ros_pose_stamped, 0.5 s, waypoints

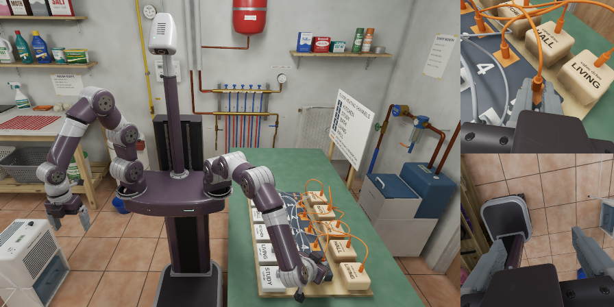R 286 -324 151, 0 0 -100, 0 -100 0, 94. L 380 551 73, -57 63 -53, 74 68 0, 17. Base. Camera 965 224 823, -88 1 -48, 1 100 1
right_pose: {position: {x: 0.2858, y: -0.3242, z: 0.1512}, orientation: {x: 1.000, y: 0.000, z: 0.000, w: 0.001}}
right_gripper: {position: 0.0940}
left_pose: {position: {x: 0.3802, y: 0.5513, z: 0.0726}, orientation: {x: -0.351, y: -0.801, z: -0.196, w: 0.443}}
left_gripper: {position: 0.0166}
base: {forward: 0.0000, left: 0.0000, turn_left: 0.000}

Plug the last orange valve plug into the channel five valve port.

right_pose: {position: {x: 0.2856, y: -0.3241, z: 0.1512}, orientation: {x: 1.000, y: 0.000, z: 0.000, w: 0.001}}
left_pose: {position: {x: 0.3796, y: 0.5514, z: 0.0776}, orientation: {x: -0.350, y: -0.802, z: -0.196, w: 0.443}}
left_gripper: {position: 0.0000}
base: {forward: 0.0000, left: 0.0001, turn_left: 0.000}
